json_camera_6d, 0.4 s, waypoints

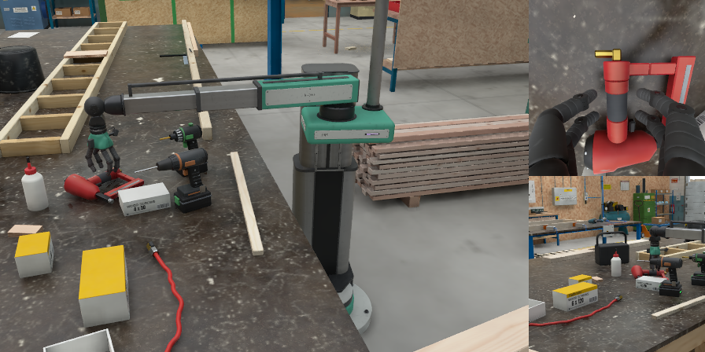R -610 -28 1917, 0 90 43, 87 21 -44, 55, tips 19 -35 146, 18 36 147, -18 36 147, -18 -36 147. Camera 856, 0 -90 -43
{"arm": {"position": [-0.610, -0.028, 1.917], "rotation": [0.487, -0.378, 0.788, 0.874, 0.206, -0.441], "gripper": 0.055, "thumb": [0.019, -0.035, 0.146], "index": [0.018, 0.036, 0.147], "middle": [-0.018, 0.036, 0.147], "ring": [-0.018, -0.036, 0.147]}}

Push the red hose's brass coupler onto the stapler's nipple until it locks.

{"arm": {"position": [-0.610, -0.082, 1.891], "rotation": [0.487, -0.378, 0.787, 0.874, 0.206, -0.441], "gripper": 0.055, "thumb": [0.019, -0.035, 0.146], "index": [0.018, 0.036, 0.147], "middle": [-0.018, 0.036, 0.147], "ring": [-0.018, -0.036, 0.146]}}
